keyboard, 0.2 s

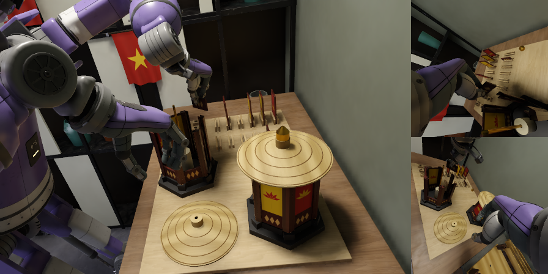R -126 279 367, 0 100 0, 77 0 64, 34, tips 15 22 124, 21 72 125, 4 71 125, -12 72 122. L -70 331 711, -18 95 24, -68 6 -73, 0, tips 15 -40 124, 17 -55 126, 6 -45 64, -10 -43 56. Base. Camera 564, -8 54 84, 99 15 0

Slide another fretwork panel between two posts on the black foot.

L> a14 r1 s5 q2
